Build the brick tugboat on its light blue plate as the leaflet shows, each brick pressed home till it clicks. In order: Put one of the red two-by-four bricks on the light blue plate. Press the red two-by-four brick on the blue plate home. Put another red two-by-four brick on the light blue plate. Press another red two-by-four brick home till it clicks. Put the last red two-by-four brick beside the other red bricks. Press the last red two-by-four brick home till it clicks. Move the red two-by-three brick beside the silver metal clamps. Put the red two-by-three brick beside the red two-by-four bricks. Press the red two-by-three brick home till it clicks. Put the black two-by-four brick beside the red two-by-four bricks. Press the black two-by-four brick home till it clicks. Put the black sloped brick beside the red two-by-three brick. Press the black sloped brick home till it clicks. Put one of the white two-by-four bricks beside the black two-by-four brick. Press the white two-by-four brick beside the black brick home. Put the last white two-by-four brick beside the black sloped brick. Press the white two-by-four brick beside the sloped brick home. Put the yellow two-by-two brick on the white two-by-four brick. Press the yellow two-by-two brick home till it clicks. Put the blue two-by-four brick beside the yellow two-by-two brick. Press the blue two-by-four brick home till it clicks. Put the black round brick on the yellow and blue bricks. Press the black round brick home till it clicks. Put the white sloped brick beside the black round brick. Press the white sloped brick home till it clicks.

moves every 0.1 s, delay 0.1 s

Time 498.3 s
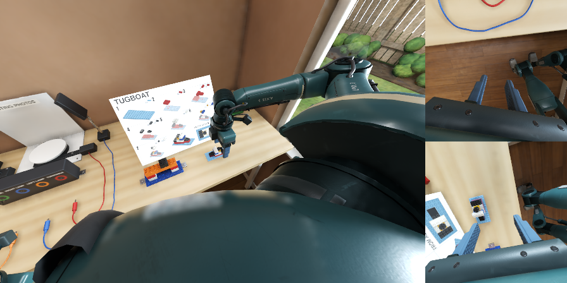C550 R508614334500600500539500408070e581544335 L399624237501600500600499510038e379538171 E462551

hold
hold
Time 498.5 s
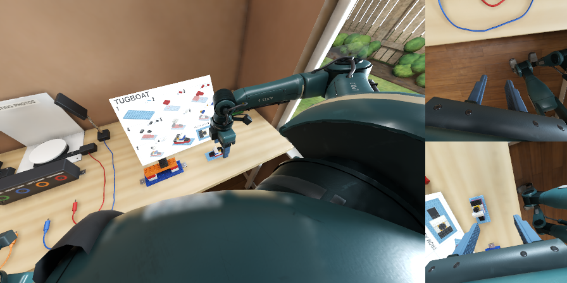C550 R508614334500600500539500408070e581544335 L399624237501600500600499510038e379538171 E462551

done
